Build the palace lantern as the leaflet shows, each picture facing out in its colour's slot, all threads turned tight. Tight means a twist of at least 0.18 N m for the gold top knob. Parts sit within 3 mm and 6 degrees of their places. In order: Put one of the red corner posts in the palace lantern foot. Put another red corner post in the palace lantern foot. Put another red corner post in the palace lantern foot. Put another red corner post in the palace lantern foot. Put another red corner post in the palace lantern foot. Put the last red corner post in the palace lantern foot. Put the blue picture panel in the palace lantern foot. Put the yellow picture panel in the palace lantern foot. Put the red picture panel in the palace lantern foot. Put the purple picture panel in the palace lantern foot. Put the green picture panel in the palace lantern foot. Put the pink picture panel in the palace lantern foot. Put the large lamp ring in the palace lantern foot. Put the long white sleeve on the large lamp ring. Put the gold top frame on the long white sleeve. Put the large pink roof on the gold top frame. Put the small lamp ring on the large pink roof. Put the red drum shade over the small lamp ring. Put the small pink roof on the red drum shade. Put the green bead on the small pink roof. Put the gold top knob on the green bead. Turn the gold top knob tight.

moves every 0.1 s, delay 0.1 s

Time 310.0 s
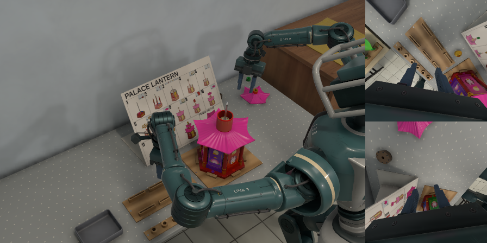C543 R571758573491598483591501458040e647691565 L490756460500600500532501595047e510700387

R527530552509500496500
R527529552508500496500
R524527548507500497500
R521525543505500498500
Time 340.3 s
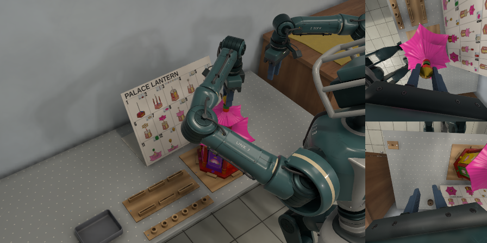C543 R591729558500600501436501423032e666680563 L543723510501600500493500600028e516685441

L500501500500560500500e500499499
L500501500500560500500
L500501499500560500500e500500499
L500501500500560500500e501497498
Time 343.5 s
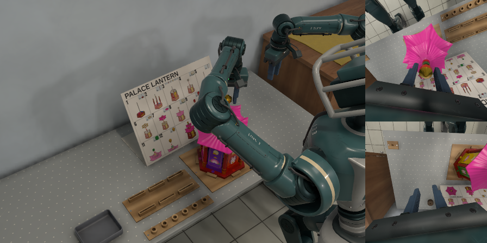C543 R591729558500600501436501423032e665680563 L543723510500600501401500487040e522670437

L500499500500439499500e511485497
L500500500500439500500
L500500500500438500500e514483498
L500500500500439500500
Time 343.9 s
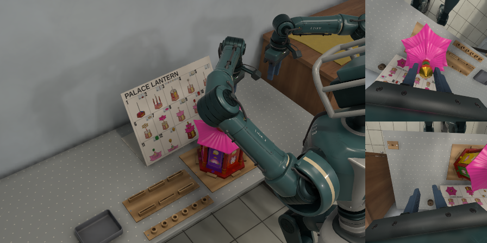C543 R591729558500600501436501423032e666680563 L543723510500600501448500415040e527664436

L500500500500443500460
L500500500500463500500
L500500500501485500500
hold
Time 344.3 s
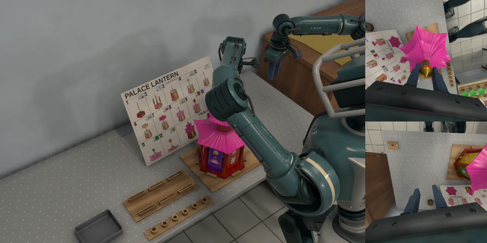C543 R591729558500600501436501423032e666680563 L543723510499600500511501401029e531659435

L500500500500504500500e495505500
L500500500500525500500
L500500500500548500500
L500500500500559500500e486517501
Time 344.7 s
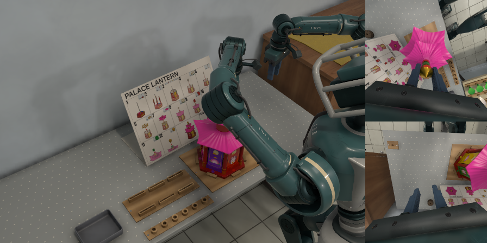C543 R591729558500600501436501423032e666680563 L543723510499600501488500401028e529661436

L500500500500561500500
L500500500500562500500e489515502
L500500500500562500500
L500500500500562500500e491513503
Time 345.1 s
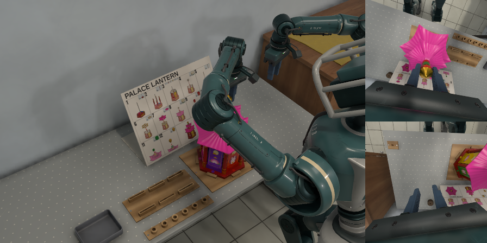C543 R591729558500600501436501423032e666680563 L543723510500600501416501446028e524668436

L500500500500562500500
L500500500500562500500e495509502
L500500500500562500500e497507503
L500500500500562500500
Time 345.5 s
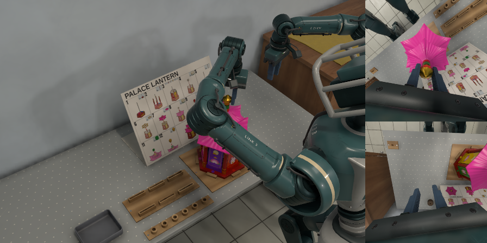C543 R591729558500600501436501423032e666680563 L543723510501600501405500532028e520674437

L500500500501562500500e494512503
L500500500501562500500
L500500500501562500500e495512504
L500500500501562500500
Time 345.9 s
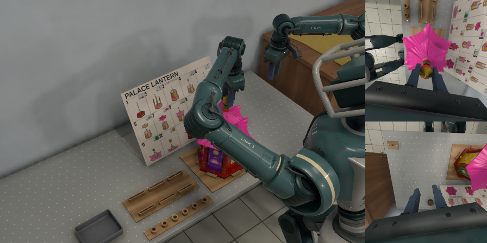C543 R591729558500600501436501423032e666680563 L543724510501600500465500594028e518678439

L500500500501562500500e496510503
L500500500501562500500
L501500500501561500500e497510503
L500500500501562500500
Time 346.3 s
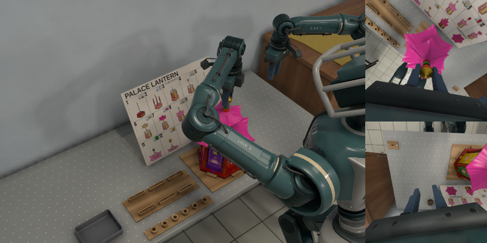C543 R591729558500600501436501423032e666680563 L543724510501600500552500586028e516683441

L500500500501562500500e497509502
L500500500501562500500
L500500500501558500500
L500500500501537500500e499505501
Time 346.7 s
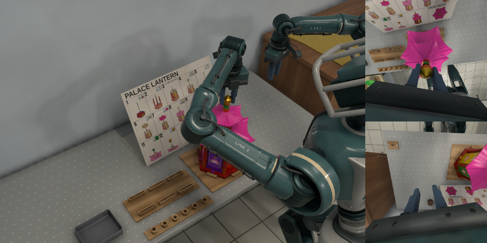C543 R591729558500600501436501423032e666680563 L543724510500600500599500514028e515687442

L500500500500515500500
hold
hold
L500500500500500500512
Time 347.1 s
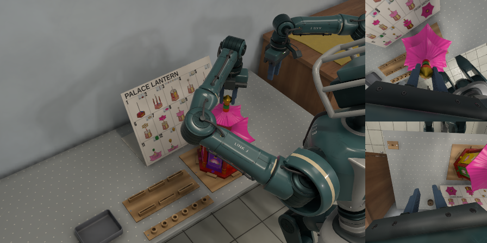C543 R591729558500600501436501423032e666680563 L543724510500600500600500491028e515688443

hold
hold
hold
L500500500500495500500
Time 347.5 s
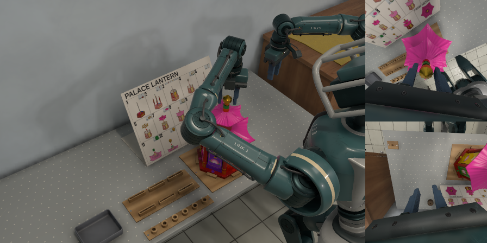C543 R591729558500600501436501423032e666680563 L543724510500600500600500491040e515688443

L500500500500475500500
L500500500500453500500e501493496
L500500500500441500500
L500500500500438500500e502489495
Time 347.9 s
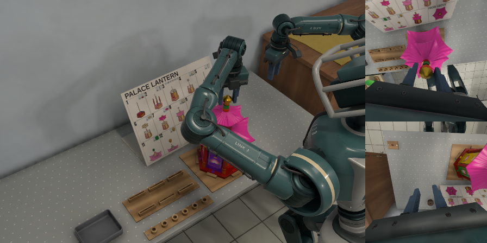C543 R591729558500600501436501423032e666680563 L543724510500600500593500536040e516687442

L500500500500438500500
L500500500500438500500e503489495
L500500500500439500500
L500500500500438500500e503489495
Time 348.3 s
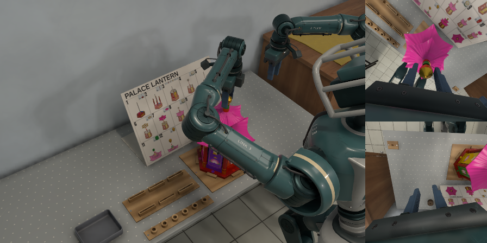C543 R591729558500600501436501423032e666680563 L543724510501600500531500595040e517683441

L500500500500438500500
L500500500500438500500e504488495
L500500500500438499500
L500499500500439500500e506486495
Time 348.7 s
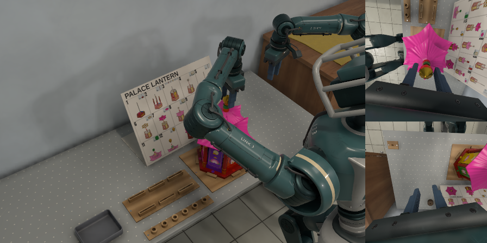C543 R591729558500600501436501423032e666680563 L543724510501600500445500583040e518678439

L500500500500438500500
L500500500500438500500e508486496
L500500500500438500500
L500499500500438500500e509485496
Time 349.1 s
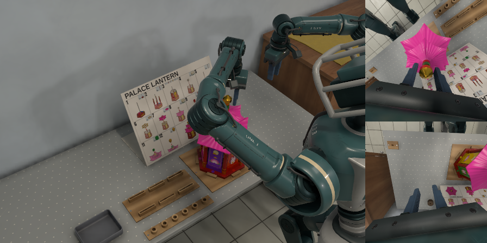C543 R591729558500600501436501423032e666680563 L543724510500600501400500509040e521673437

L500499500500439500500
L500500500500439500500e510485497
L500500500500439499500
L500500500501438499500e512484497
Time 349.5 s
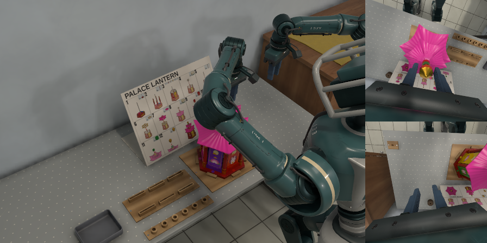C543 R591729558500600501436501423032e666680563 L543724510500600501430500429040e525667436

L500500500500438500500
L500500500500442500460e514484499
L500500500500463500500
hold
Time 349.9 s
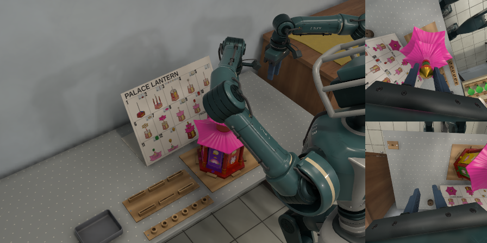C543 R591729558500600501436501423032e666680563 L543724510499600501506501400032e530660435

L500500500500498500500
L500500500500504500500
L500500500500525500500
L500500500500548500500e489513501
